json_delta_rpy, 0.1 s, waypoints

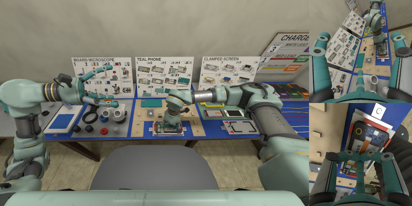R 411 -94 36, 0 0 -100, -99 16 0, 1, tips 0 -9 133, 6 4 134, -8 4 133. L 405 169 331, 36 -90 -25, -92 -38 3, 142, tips 0 82 147, 71 -41 147, -71 -41 147. Base. Head 0 49. Camera 104 1 599, 66 0 -75, 0 -100 0

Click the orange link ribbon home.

{"right": {"position": {"x": 0.0, "y": 0.0, "z": -16.0}, "rotation": {"roll": -0.2, "pitch": -0.1, "yaw": -0.3}, "thumb": {"thumb_x": 0.0, "thumb_y": 3.9, "thumb_z": -1.5}, "index": {"index_x": -5.1, "index_y": -2.9, "index_z": -2.7}, "middle": {"middle_x": 4.0, "middle_y": -2.0, "middle_z": -3.0}}, "left": {"rotation": {"roll": 0.1, "pitch": -0.1, "yaw": 0.0}}, "base": {"forward": -0.4, "left": 0.2, "turn_left": 0.0}, "head": {"pan": -0.1, "tilt": -0.1}}
